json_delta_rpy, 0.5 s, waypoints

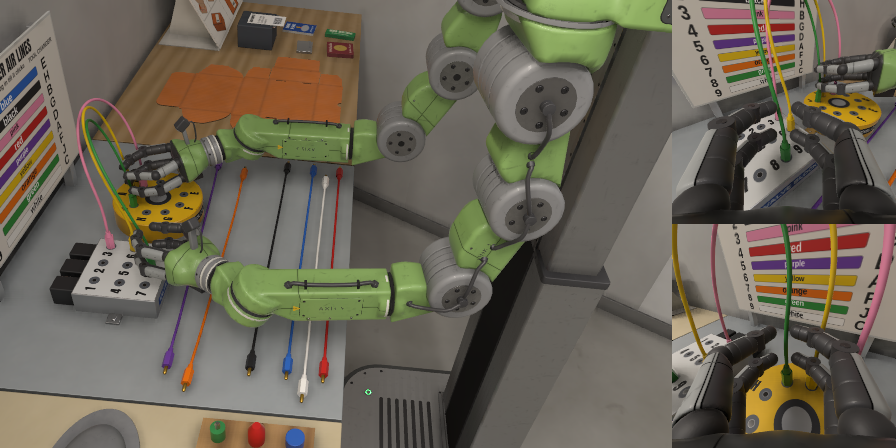R 693 -70 115, 85 50 -16, 50 -87 -2, 14, tips 18 -15 146, 18 15 146, -18 16 146, -18 -15 146. L 609 100 115, 81 -56 -16, -58 -81 -9, 15, tips 18 15 146, 18 -16 146, -18 -16 146, -18 15 146. Base. Camera 306 867 839, -2 -76 -64, -99 -5 9

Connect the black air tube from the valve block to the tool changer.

{"right": {"position": {"x": -39.7, "y": -22.7, "z": 12.1}, "rotation": {"roll": -1.6, "pitch": 0.7, "yaw": 2.0}, "thumb": {"thumb_x": 0.0, "thumb_y": 0.8, "thumb_z": 0.0}, "index": {"index_x": 0.0, "index_y": 0.1, "index_z": 0.2}, "middle": {"middle_x": 0.0, "middle_y": -0.7, "middle_z": -0.2}, "ring": {"ring_x": 0.0, "ring_y": 0.7, "ring_z": -0.2}}, "left": {"position": {"x": -35.6, "y": 24.3, "z": 10.5}, "rotation": {"roll": 1.5, "pitch": 0.7, "yaw": -1.0}, "thumb": {"thumb_x": 0.1, "thumb_y": 0.3, "thumb_z": 0.0}, "index": {"index_x": 0.0, "index_y": 0.9, "index_z": 0.2}, "middle": {"middle_x": 0.0, "middle_y": 1.0, "middle_z": 0.0}, "ring": {"ring_x": 0.0, "ring_y": -0.5, "ring_z": 1.1}}, "base": {"forward": 0.2, "left": 0.0, "turn_left": 0.0}}
